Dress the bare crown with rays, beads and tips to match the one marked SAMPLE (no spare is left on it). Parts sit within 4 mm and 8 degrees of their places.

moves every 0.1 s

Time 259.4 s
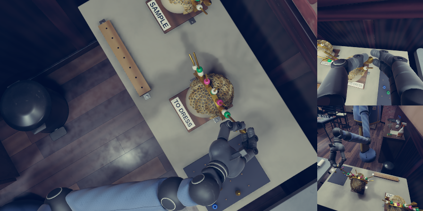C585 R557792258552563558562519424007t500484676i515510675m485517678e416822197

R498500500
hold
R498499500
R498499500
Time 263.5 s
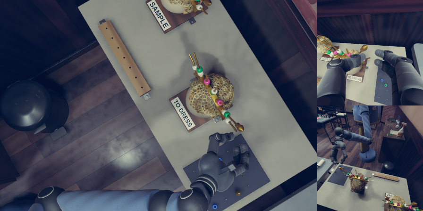C585 R550795247553563557561519423022t500477675i515522677m485523677e408825198

R491517467494506498500
R496523473493507498500
R498522479494507498500
R499521484495507498500
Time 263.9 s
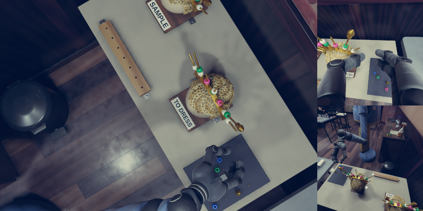C585 R549805237560566546554510416026t500475677i515523678m485524678e411838172

R499521486494506498500e522515434
R499522485494506497500e525509434
R499522485494507497500e529503434
R499522484494507497500e535497432
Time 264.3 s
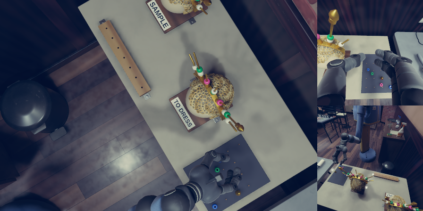C585 R549815231566567534545500411026t500475677i515523678m485523678e422843141

R500522484494507497500e540489433
R500523484493507498500e544482436
R500524484493507498500e546474443
R499524484493507498500
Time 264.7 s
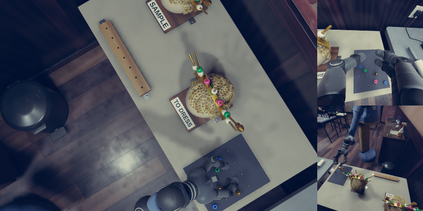C585 R549826224571567520535490407026t500475677i515523678m485523678e441835111

R499526482493508497500
R499529481492509497500
R500532480491510497500
R500533480491510498500
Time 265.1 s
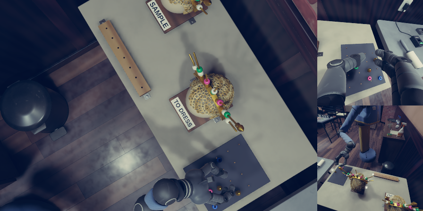C585 R549840216577564502522477405026t500475677i515523678m485523678e466813094

R500534480491510498500e538458498
R499534484493508498500
R499533488495506499500
R498529493497504500500
